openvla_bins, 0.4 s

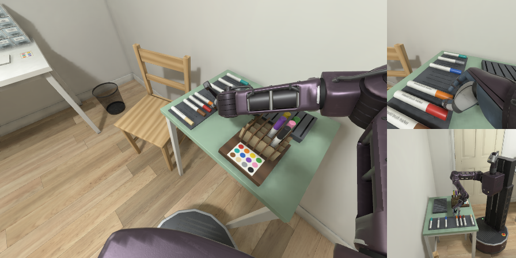R 88 -101 563, -40 16 90, 73 -54 42, 11, tips 13 23 105, 13 56 105, 5 37 62, -8 34 56, -18 33 50. Base. Camera 410, 0 -61 -79

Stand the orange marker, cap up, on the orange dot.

128 131 132 128 128 128 33 128 128 128 128 128 128 128 128 128 128 128 128 128 128 128 128 128 128
